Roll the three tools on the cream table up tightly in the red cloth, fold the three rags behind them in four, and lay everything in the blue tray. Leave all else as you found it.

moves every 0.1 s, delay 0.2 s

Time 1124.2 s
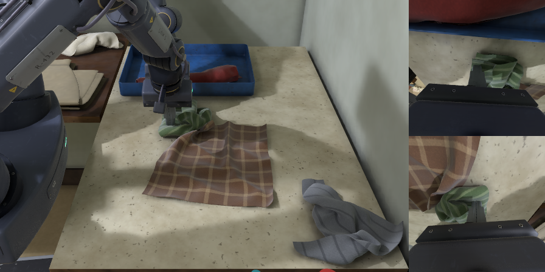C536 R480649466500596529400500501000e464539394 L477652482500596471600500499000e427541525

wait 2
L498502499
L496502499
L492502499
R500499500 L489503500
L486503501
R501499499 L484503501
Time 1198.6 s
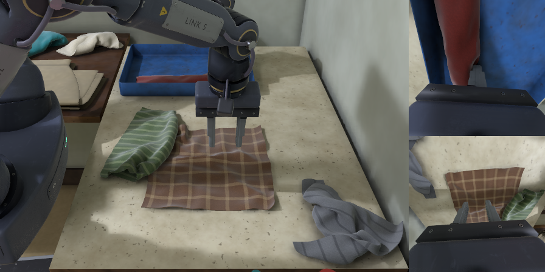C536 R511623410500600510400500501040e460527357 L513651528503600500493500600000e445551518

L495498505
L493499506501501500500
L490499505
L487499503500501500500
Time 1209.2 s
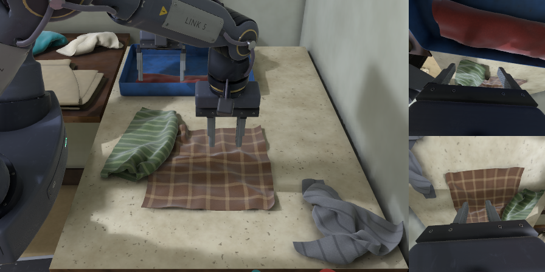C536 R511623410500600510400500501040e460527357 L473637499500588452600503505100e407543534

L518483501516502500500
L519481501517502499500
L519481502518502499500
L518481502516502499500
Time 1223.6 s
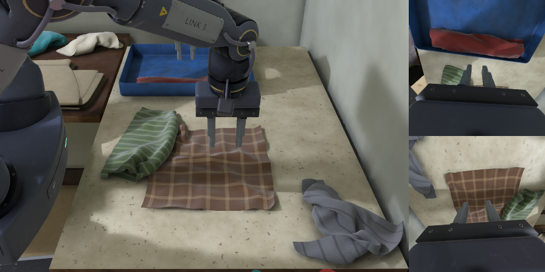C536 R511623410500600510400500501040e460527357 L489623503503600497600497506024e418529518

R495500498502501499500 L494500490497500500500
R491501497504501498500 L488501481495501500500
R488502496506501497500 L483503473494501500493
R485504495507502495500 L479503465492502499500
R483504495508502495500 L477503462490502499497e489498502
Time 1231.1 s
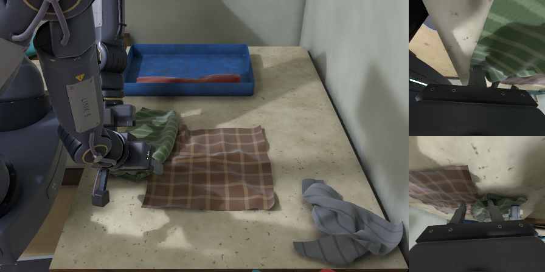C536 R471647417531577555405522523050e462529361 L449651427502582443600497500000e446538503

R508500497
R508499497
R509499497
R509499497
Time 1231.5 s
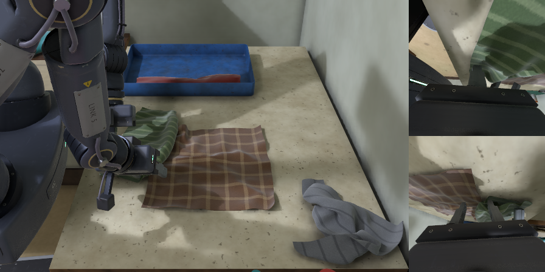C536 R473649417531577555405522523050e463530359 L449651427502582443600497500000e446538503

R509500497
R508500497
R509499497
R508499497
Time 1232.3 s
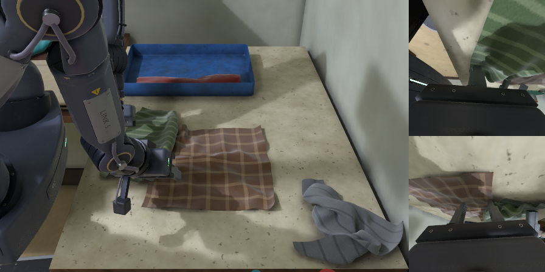C536 R480649415531577555405522523050e463531353 L449651427502582444600497500000e446538503

R499498499
R499495499
R499491497
R499488496
R498486494
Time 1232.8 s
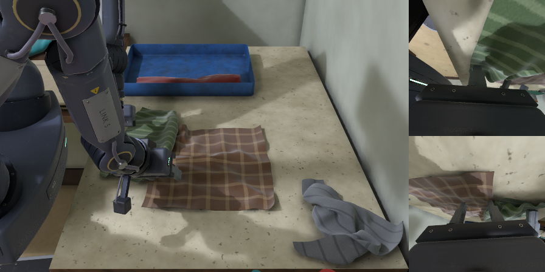C536 R480647414531577555405522523050e461529352 L449651427502582443600497500000e446538503

R495484494
R491484493
R488485494
R487488495
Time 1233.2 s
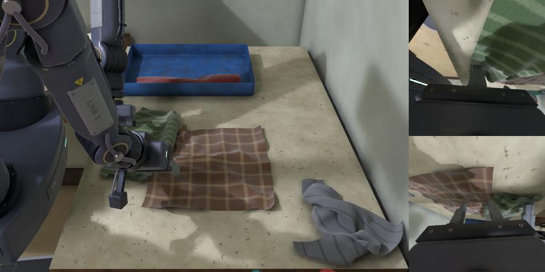C536 R479641412531577555405522523050e454524348 L448651427502582443600497500000e446538503

R487489496
R490492497
R493494498
hold
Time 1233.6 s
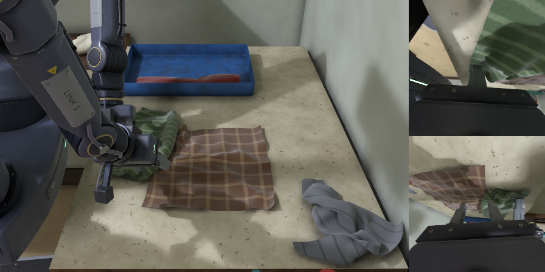C536 R474637410531577555405522523050e448520345 L448651427502582443600497500000e446538503

hold
hold
hold
R502498498499499500497 L499499500501500500540
R506497495498499500500 L500496500501499500540
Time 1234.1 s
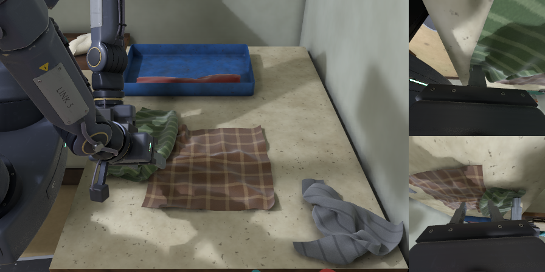C536 R473636410531577555405522523050e447520345 L448651427502582443600497500000e446538503

R513494492496498500500 L500490501502498501540
R519491489494497500500 L500485502502497502540
R524489487493497500500 L500482503503496502531
R527490486492497500500 L500482503504494503500
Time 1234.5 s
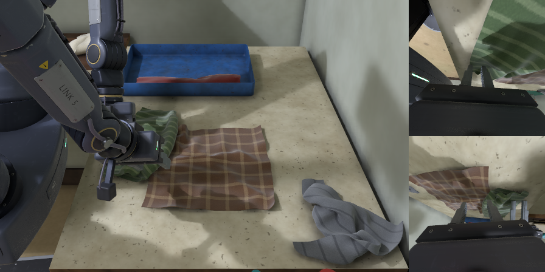C536 R478634407529580552404523519047e444519340 L449648427502584446600499502034e443534503

R528492489492497501500 L501484502505492503500
R528494492492498501500 L503488501505490504500
R526496495492499502503 L504491501505488505500
R525497498493498503500 L504493501506487505500
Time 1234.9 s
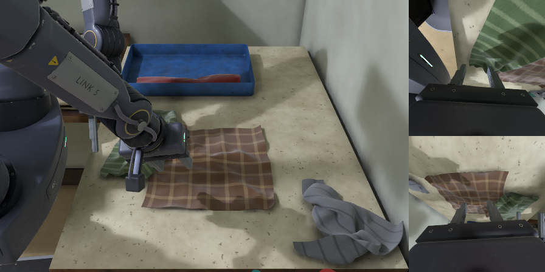C536 R490631402526586544404523512047e444521335 L450642428504587451599503513050e436526499

R526497499493498503500 L504494502506487505500
R526497498493499502500 L504494501506487505500
R525497498492499502497 L504493501506487505500
R525497498492499503500 L504493501507487504500
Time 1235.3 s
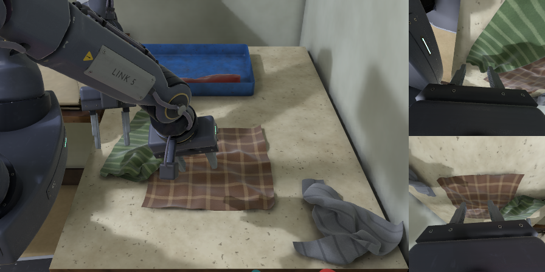C536 R501630401522591535402520508050e449524337 L452639429506591460594508532050e432519491

R525497498493499503500 L504493501507487504500
R525498498493499502500 L503494501506487505500
R524499499493499502500 L503495501506487505500
R522499499493499502500 L503496500506486504500
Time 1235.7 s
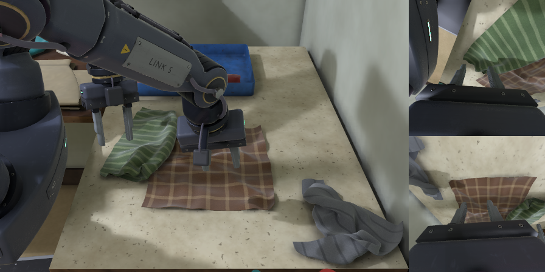C536 R511629400517595526402517504047e455527341 L453637429506595469586510550050e427514482

R519501499493499502500 L503498498506485503500
R515502499494500502500 L503500496505485503500
R512504501495500502503 L502503495505484503500
R510505500495500501500 L502504494505484502500
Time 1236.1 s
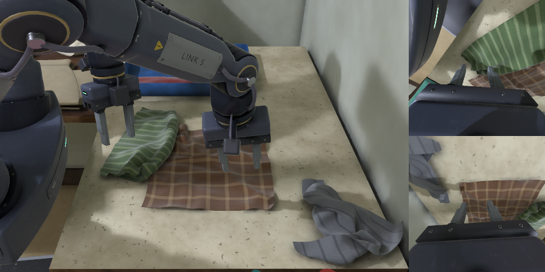C536 R520630400514598517401513502047e461531346 L455636429506597479573510567050e426512474

R510506500495500501500 L502504493505484502500
R510505501495500501497 L502504493504484502500
R510505501496501501500 L502504493504484501500
R509505501496501501500 L501505493505484501500
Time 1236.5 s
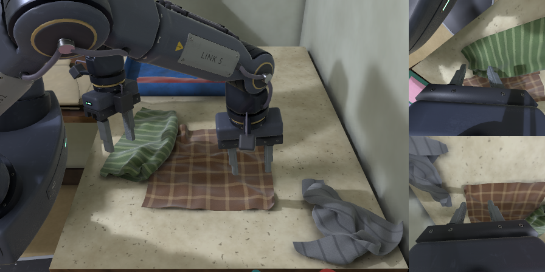C536 R525632400511599509401511501050e466535350 L456638425507599487553507584050e426512462

R509505500495500501500 L501504493505484502500
R509505501495500501500 L502504494505484502500
R509505501496500501500 L502504494504485502500
R507504500496500501500 L500503495503488501500
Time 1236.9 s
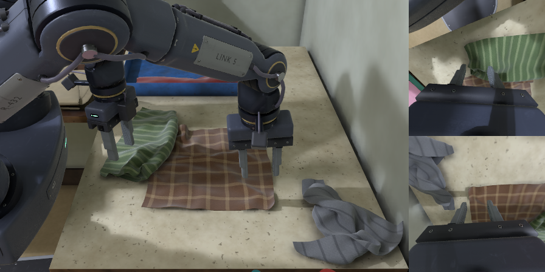C536 R528634400509599504400509501047e469538355 L457640423507600495534502594050e425512451

R505503500497500501500 L500502496502492501500
R502501501 L499501498502495501500
R501500501500500500503 L500500499501497500500
hold
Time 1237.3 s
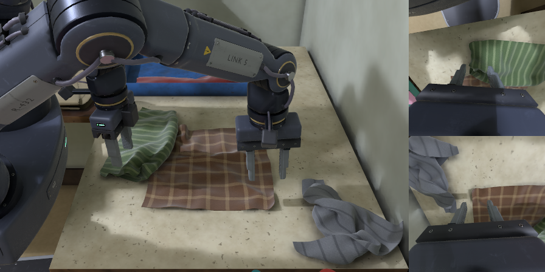C536 R531636400508600500400508500047e471541358 L458641421505600500522499598050e425514445

hold
hold
R499499500500500500497
hold
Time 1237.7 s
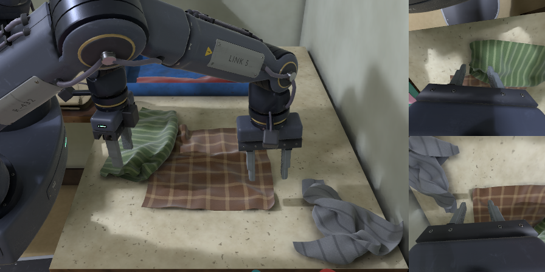C536 R531636400508600500400508500050e472541358 L458641421505600500520499598050e425514445

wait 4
R499499501
hold
R499499501500500500503
hold
hold
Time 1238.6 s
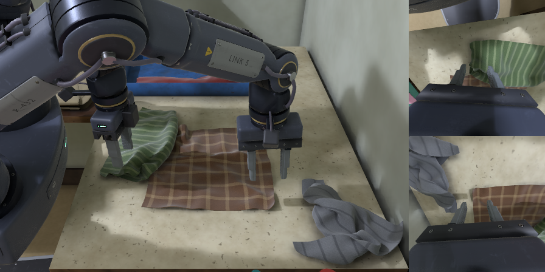C536 R531636400508600500400508500047e472541358 L458641421505600500521499598050e425514445

R499499501499500500497
hold
hold
hold
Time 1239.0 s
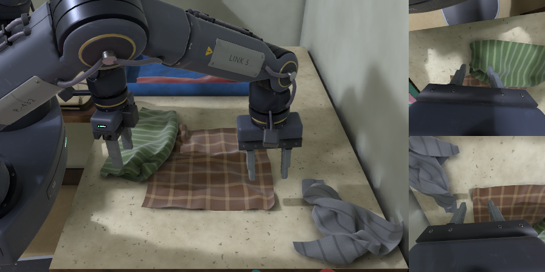C536 R531636400507600499400507500047e472541358 L458641421505600500521499598050e425514445

L498501501
L498503501500500501500
L497507501
R499499500500500500503 L497510501500500501500
L495512501500500502500
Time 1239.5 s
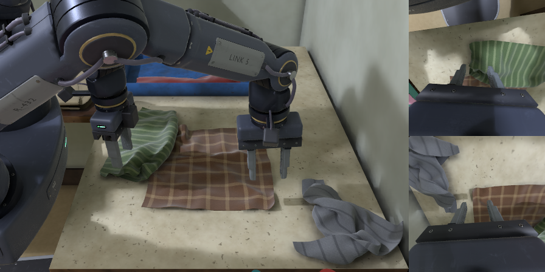C536 R531636400507600499400507500047e472541358 L457642421505600500521499598050e426514444

L496513501
L497513501499500501500
R499500500500500499503 L497513501
R499500500500500499497 L498511501
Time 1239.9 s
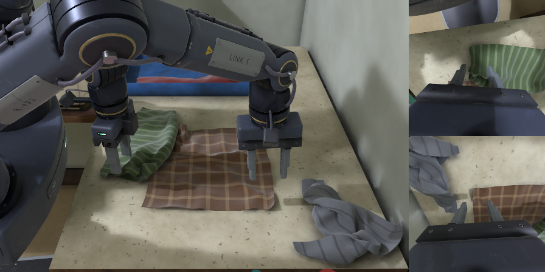C536 R531636400507600499400507500050e472541358 L456647422503600500521499598050e430517442

R499499500 L499509500
L500506500500500500500
R499499501500500500508 L499503500
hold
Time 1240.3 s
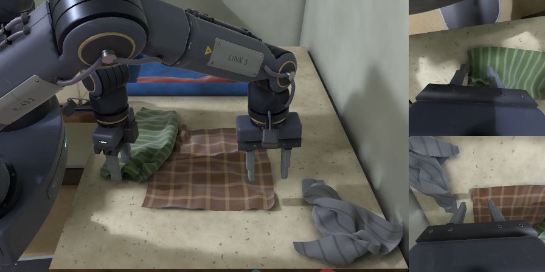C536 R531636400508600499400508500047e471541358 L456652422502600500521500598050e433520440

hold
R499499500
R499499500500500500497
hold
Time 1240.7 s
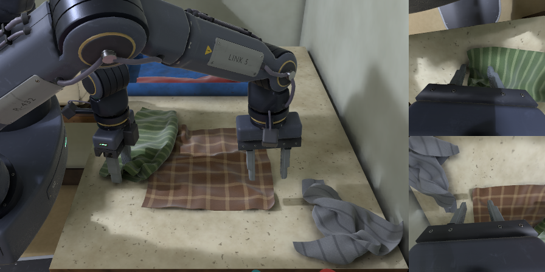C536 R531636400508600499400508500049e472541358 L456652422502600500521500598050e433520439

hold
L500500501
L500501500
L499502500
L499503500
